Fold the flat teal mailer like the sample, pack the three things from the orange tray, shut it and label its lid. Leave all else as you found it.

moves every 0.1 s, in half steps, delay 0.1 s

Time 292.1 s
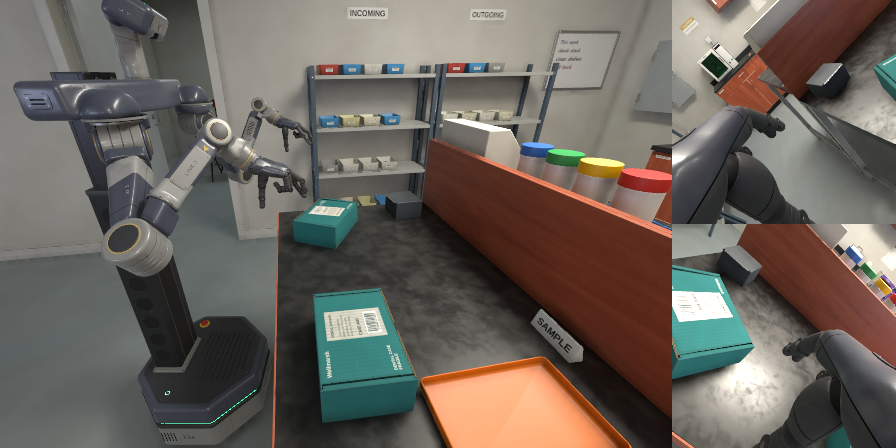C526 R464577445516599506593483531096t515488623i524605625m507606625r490540566l479539560e405574373 L459569590530595494407531519096t515512623i524394624m507394626r490460566l479461559e393595576

hold
hold
hold
hold
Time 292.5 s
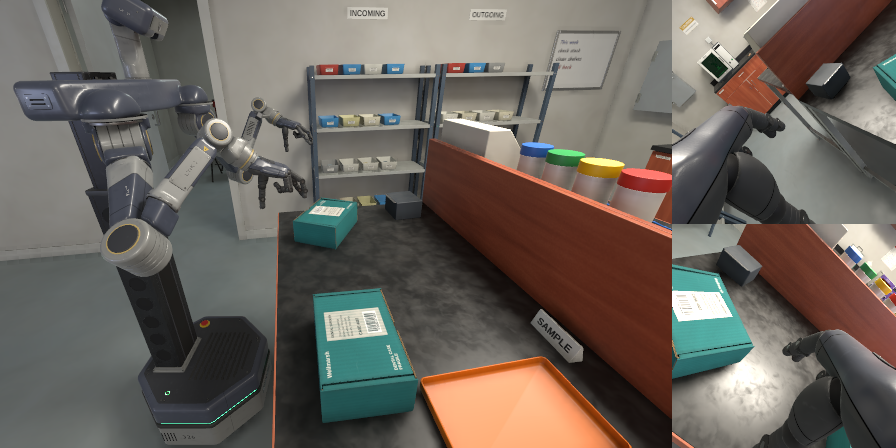C526 R464577445516599506593483531096t515488623i524605625m507606625r490540566l479539560e405574373 L459569590530595494407531519096t515512623i524394624m507394626r490460566l479461559e393595576

hold
hold
hold
hold
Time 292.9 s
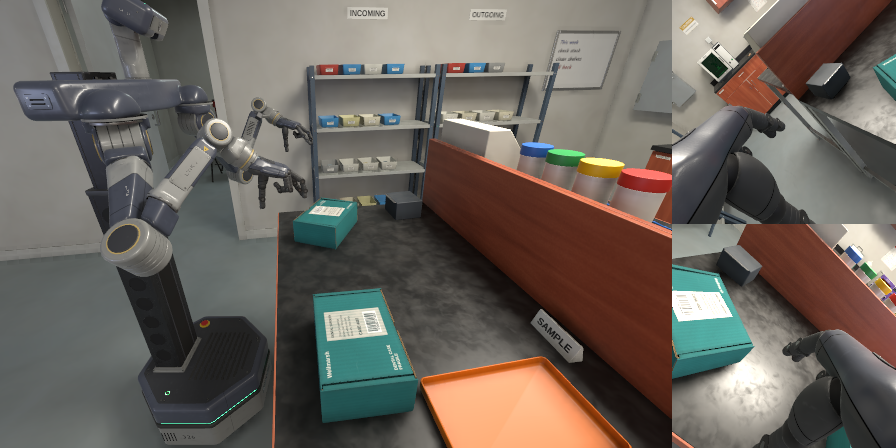C526 R464577445516599506593483531096t515488623i524605625m507606625r490540566l479539560e405574373 L459569590530595494407531519096t515512623i524394624m507394626r490460566l479461559e393595576

done
